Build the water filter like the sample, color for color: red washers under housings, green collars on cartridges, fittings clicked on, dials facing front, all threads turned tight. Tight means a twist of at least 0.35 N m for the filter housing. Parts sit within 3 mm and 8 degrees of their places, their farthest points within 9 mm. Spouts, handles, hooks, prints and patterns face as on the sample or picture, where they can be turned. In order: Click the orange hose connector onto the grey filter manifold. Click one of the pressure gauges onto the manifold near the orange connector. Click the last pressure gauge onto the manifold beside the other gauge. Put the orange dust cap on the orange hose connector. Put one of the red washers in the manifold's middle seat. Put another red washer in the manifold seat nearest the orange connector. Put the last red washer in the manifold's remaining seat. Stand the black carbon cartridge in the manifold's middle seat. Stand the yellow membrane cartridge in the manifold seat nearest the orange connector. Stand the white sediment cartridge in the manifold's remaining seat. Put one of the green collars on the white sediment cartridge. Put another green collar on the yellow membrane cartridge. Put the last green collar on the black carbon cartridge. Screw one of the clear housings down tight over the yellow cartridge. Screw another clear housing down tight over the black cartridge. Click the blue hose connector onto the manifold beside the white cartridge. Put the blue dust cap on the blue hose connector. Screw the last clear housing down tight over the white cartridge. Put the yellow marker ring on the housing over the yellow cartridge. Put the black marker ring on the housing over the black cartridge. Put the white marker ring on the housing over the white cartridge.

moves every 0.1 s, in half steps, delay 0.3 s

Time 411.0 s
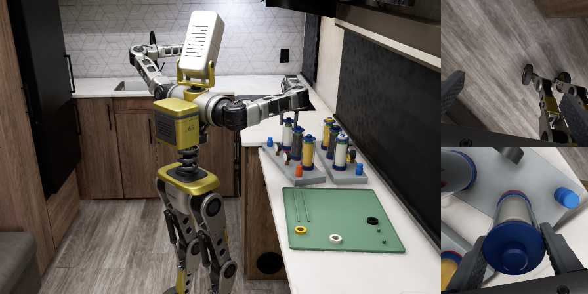C522 R579673744500600500423500564058e577617672 L464642799500600500569500427110e399591769

R500500500500612500500
R500500500500612500500
R500500500500612500500
R502500501500612500500
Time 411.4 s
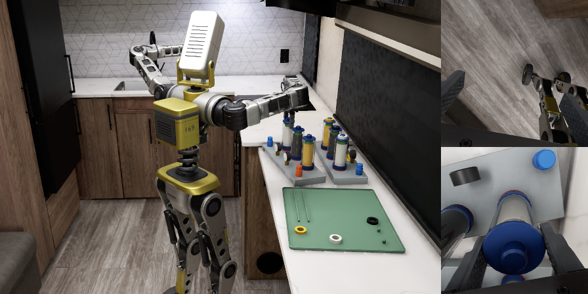C522 R580673744500600500495500600058e577615672 L464642799500600500568500427110e399591769

R502500501500612500500
R502500501500612500500
R502500501500612500500
R501500502500612500500
